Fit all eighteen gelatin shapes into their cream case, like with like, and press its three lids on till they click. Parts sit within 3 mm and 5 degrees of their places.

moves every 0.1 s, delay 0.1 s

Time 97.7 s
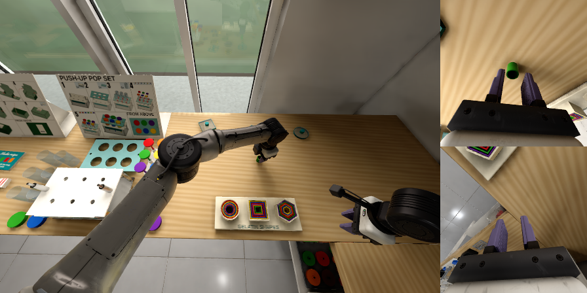C558 R595624260500600500553500585028e649569198 L546647329500600500536500407033e475583293

L500505501
L500507500
L500508499
L500507499
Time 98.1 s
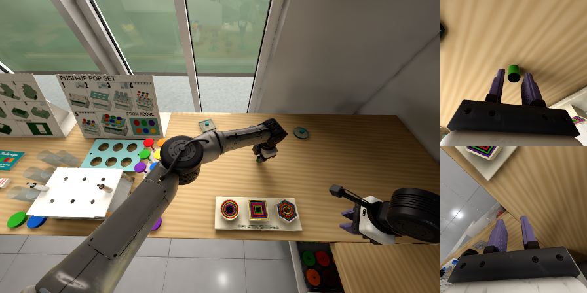C558 R595624260500600500553500585028e649569198 L546649330500600500536500407033e475585292

L500504500
hold
hold
L500500500500500500497
L500500500500500500496
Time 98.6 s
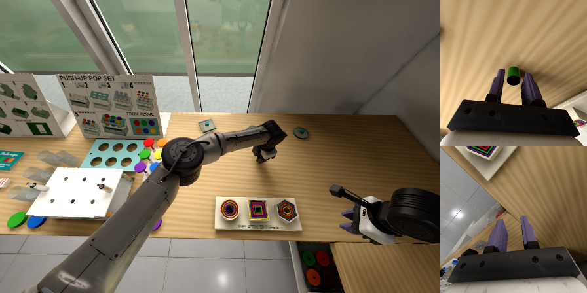C558 R595624260500600500553500585028e649569198 L546651330500600500536500407033e476586292

hold
L500500500500500500497
hold
L500500500500500500497
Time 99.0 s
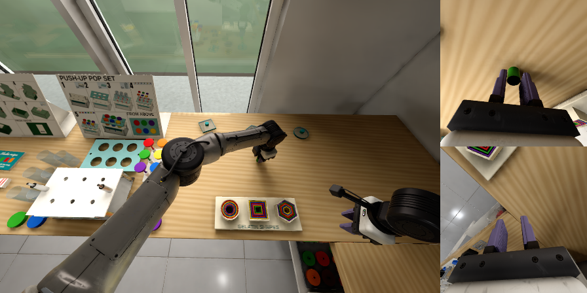C558 R595624260500600500553500585028e649569198 L546651330500600500536500407026e476586292

hold
hold
R501500501500500500503 L500498500
R506500506500501500500 L500491500
R513500513500503500500 L500481499
